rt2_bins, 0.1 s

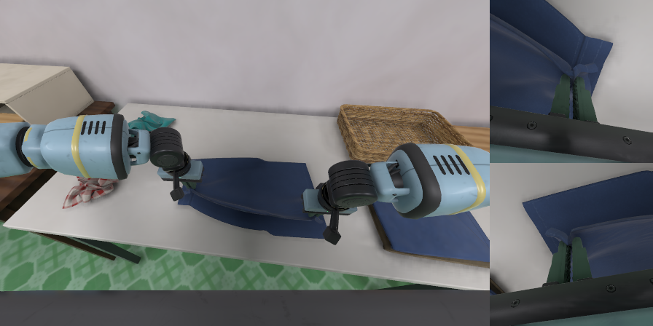R 405 -202 64, 17 -1 -99, 7 100 0, 5. L 504 177 60, 16 0 -99, 5 100 1, 6. Base. Head 0 50. Camera 193 0 542, 64 0 -77, 0 -100 0

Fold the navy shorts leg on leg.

0 127 128 127 128 128 128 242 127 128 127 128 125 128 241 128 128 128 128 128
